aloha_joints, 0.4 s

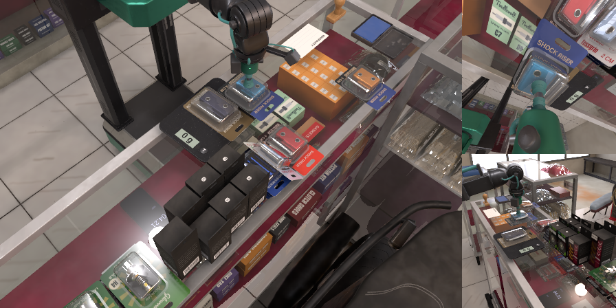R joints 16 103 62 90 0 -103 118, 642 -168 103, 0 0 -100, 72 -70 0, 0. Torso joints 672. Camera 1061 -657 820, -37 38 -85, 72 69 -1
[0.278, 1.800, 0.062, 0.090, 0.004, -1.800, 2.066, 0.00, 0.672]

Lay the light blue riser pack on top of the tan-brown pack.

[0.394, 1.795, 0.048, 0.075, 0.004, -1.796, 1.932, 0.00, 0.673]
